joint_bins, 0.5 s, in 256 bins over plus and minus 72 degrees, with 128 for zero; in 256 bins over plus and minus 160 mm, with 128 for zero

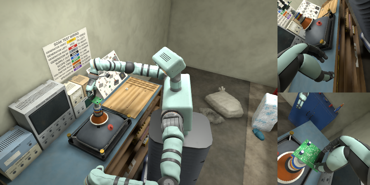R joints 97 26 -43 70 116 -98 20, 550 62 1124, 0 0 -100, 31 95 0, 17, tips 13 19 104, 13 60 105, 5 37 53. L joints -9 88 17 96 150 -90 -43, 378 465 953, -1 0 -100, -37 93 0, 36, tips 13 -15 104, 20 -63 106, 6 -64 105. Torso joints 223. Base. Camera 133 874 1868, 12 -77 -63, -99 -16 0

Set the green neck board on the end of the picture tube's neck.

127 127 128 125 130 128 129 6 128 128 128 128 128 128 128 128 128 128 128 128 128 128 128 128 114 128 128 128 128 128 128 128 128 128 128 128 128 128
